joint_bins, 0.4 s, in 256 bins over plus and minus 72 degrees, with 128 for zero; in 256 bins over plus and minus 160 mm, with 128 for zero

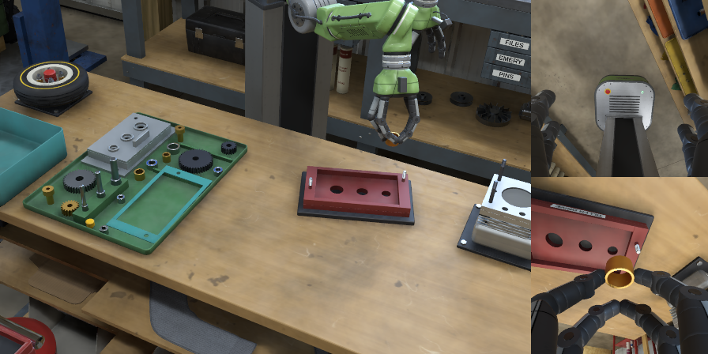R joints 0 11 30 73 133 115 75, 632 -236 156, 34 -16 -93, 42 91 0, 24, tips 18 -20 146, 18 21 146, -18 6 145, -18 -6 145. L joints -26 -41 88 62 126 141 -118, 386 47 167, 0 0 -100, 0 -100 0, 126, tips 18 74 147, 18 -74 147, -18 -74 147, -18 74 147. Torso joints 801. Base. Camera 1546 -1172 984, -67 44 -60, 54 84 2

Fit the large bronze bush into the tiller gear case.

142 124 127 131 130 126 127 19 128 128 128 128 128 128 128 128 128 128 128 128 128 128 128 128 128 128 128 255 128 128 128 128 128 128 128 128 128 128 128 128 128 128 128 128
